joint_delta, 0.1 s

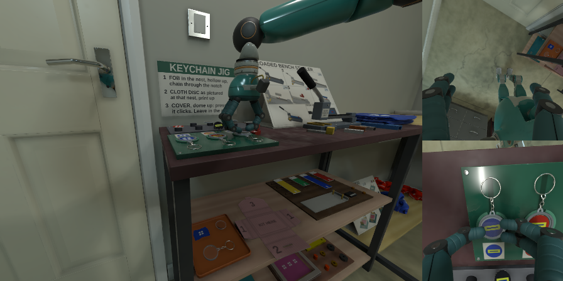R joints 89 114 -70 124 103 -76 -34, 376 -413 18, 0 0 -100, 40 92 0, 21, tips 0 -20 129, 12 19 130, -12 19 130. L joints 159 86 -94 111 -50 105 -29, 373 231 271, 0 0 -100, 0 -100 0, 126, tips 0 75 145, 12 -74 147, -12 -74 147. Torso joints 399. Base. Head -46 15. Camera 163 -67 98, 67 -69 -25, -72 -70 0

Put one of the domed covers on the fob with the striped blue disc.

R500500500500500500500503t500498501i500501501m500502501 B500500500 E501500
